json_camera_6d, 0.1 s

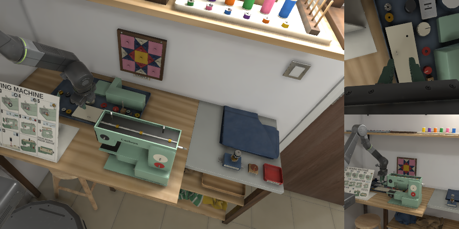R -394 -51 969, -26 41 88, 40 -78 48, 30. Base. Camera 892, 12 -63 -77
{"arm": {"position": [-0.394, -0.051, 0.969], "rotation": [-0.880, -0.474, -0.036, 0.402, -0.781, 0.478], "gripper": 0.030}, "base": [0.000, 0.000, 0.000]}

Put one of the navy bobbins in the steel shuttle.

{"arm": {"position": [-0.444, -0.067, 1.004], "rotation": [-0.926, -0.377, 0.030, 0.323, -0.747, 0.581], "gripper": 0.030}, "base": [0.000, 0.000, 0.000]}
